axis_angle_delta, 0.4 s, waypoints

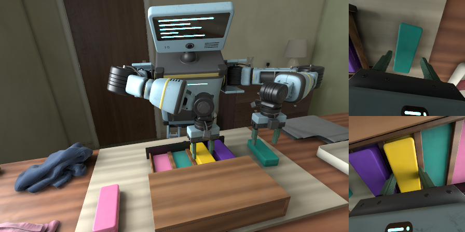R 477 16 864, 0 0 -100, 21 -98 0, 58. L 434 275 882, 0 0 -100, -4 100 0, 76. Base. Camera 1052 -84 1277, -92 -1 -39, 1 100 -5

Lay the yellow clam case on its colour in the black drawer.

right position: 0.0 0.0 -0.1; rotation: 0.21 0.97 0.16 0.5; gripper: 7.3
left position: 0.0 0.0 0.0
base: 0.0 0.0 0.0
